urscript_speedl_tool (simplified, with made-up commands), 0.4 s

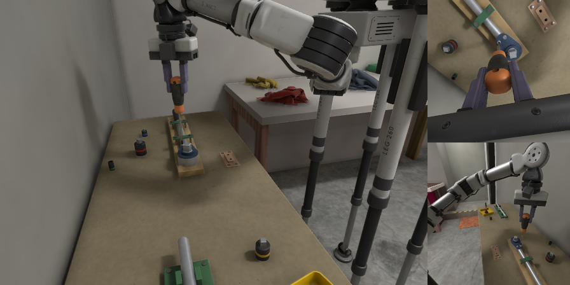R -101 174 690, 0 100 2, 96 1 -27, 29. Camera 392, -2 44 90, 100 4 0

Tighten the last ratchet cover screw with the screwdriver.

speedl(in_tool([0.000, 0.000, 0.000, -0.03, 0.00, 2.02]), a=5)
rq_move(209)
